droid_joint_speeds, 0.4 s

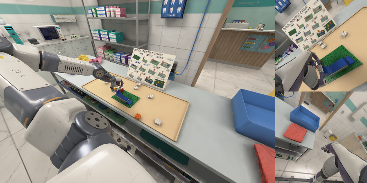R joints -50 79 98 115 94 -100 15, 351 -486 307, 0 0 -100, 100 0 0, 96, tips 15 -12 123, 21 106 124, 4 106 125, -13 107 122, -28 104 102. L joints 42 127 -70 118 97 -23 16, 326 579 92, 1 -2 -100, -96 -28 0, 15, tips 17 -27 107, 18 -69 108, 6 -45 63, -11 -42 56, -22 -42 51. Torso joints 655. Base. Head 52 39. Camera 104 67 518, 48 61 -63, 78 -62 0

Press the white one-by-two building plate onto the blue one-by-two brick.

[0.00, 0.00, 0.00, 0.00, 0.00, 0.00, 0.00, 0.00, 0.000, 0.000, 0.000, 0.000, 0.000, 0.000, 0.000, 0.000, 0.000, 0.000, 0.000, 0.000, 0.000, 0.000, 0.000, 0.01, -0.02, -0.02, -0.01, 0.03, 0.00, -0.05, 1.00, 0.000, -0.004, -0.003, 0.000, 0.003, -0.001, 0.000, 0.000, 0.000, 0.000, 0.000, 0.000, 0.000, 0.000, 0.000, 0.000, 0.000, 0.000, 0.000, 0.00, 0.00]
